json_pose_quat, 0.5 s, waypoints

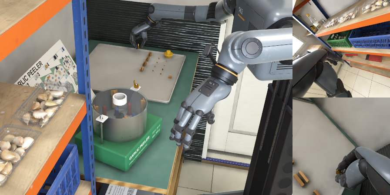R 376 -737 52, 0 0 -100, 99 -16 0, 4, tips 18 35 122, 24 54 124, 6 58 124, -13 42 57. L 427 430 384, -1 -1 -100, -87 -50 1, 96, tips 17 13 122, 29 -106 123, 6 -107 125, -18 -107 121. Base. Camera 690 1153 958, -16 -83 -54, -98 17 3
{"right": {"position": [0.376, -0.737, 0.052], "rotation": [0.002, -0.761, -0.649, 0.002], "gripper": 0.004, "thumb": [0.018, 0.035, 0.122], "index": [0.024, 0.054, 0.124], "middle": [0.006, 0.058, 0.124], "ring": [-0.013, 0.042, 0.057]}, "left": {"position": [0.427, 0.430, 0.384], "rotation": [0.004, 0.866, -0.501, -0.001], "gripper": 0.096, "thumb": [0.017, 0.013, 0.122], "index": [0.029, -0.106, 0.123], "middle": [0.006, -0.107, 0.125], "ring": [-0.018, -0.107, 0.121]}, "base": [0.000, 0.000, 0.000]}

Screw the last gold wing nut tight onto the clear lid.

{"right": {"position": [0.398, -0.667, 0.077], "rotation": [0.001, -0.736, -0.677, 0.002], "gripper": 0.000, "thumb": [0.020, 0.057, 0.114], "index": [0.023, 0.044, 0.120], "middle": [0.006, 0.045, 0.118], "ring": [-0.013, 0.041, 0.057]}, "left": {"position": [0.427, 0.431, 0.384], "rotation": [0.004, 0.865, -0.502, -0.001]}}
